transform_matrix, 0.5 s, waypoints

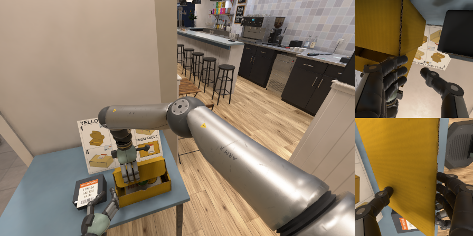R 620 8 149, -6 0 -100, -100 4 6, 79, tips 0 -49 145, 23 48 147, 0 48 146, -23 48 146. L 561 117 114, 94 -35 -5, 35 94 -4, 24, tips 0 22 145, 23 -20 147, 0 -20 146, -23 -20 146. Base. Camera 133 -30 734, 78 -29 -56, -35 -94 0
right matrix: -0.035 -0.998 -0.060 0.620 -0.999 0.035 0.003 0.008 0.000 0.061 -0.998 0.149; gripper: 0.079; thumb: 0.000 -0.049 0.145; index: 0.023 0.048 0.147; middle: 0.000 0.048 0.146; ring: -0.023 0.048 0.146
left matrix: -0.059 0.348 0.936 0.561 -0.023 0.936 -0.350 0.117 -0.998 -0.042 -0.047 0.114; gripper: 0.024; thumb: 0.000 0.022 0.145; index: 0.023 -0.020 0.147; middle: 0.000 -0.020 0.146; ring: -0.023 -0.020 0.146
base: 0.000 0.000 0.000

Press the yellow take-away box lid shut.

right matrix: -0.035 -0.987 0.157 0.608 -0.999 0.035 -0.005 0.008 -0.001 -0.157 -0.988 0.116; gripper: 0.065; index: 0.023 0.046 0.146; middle: 0.000 0.045 0.147; ring: -0.023 0.045 0.147
left matrix: -0.062 0.348 0.935 0.561 -0.008 0.937 -0.349 0.116 -0.998 -0.029 -0.055 0.108; index: 0.023 -0.024 0.148
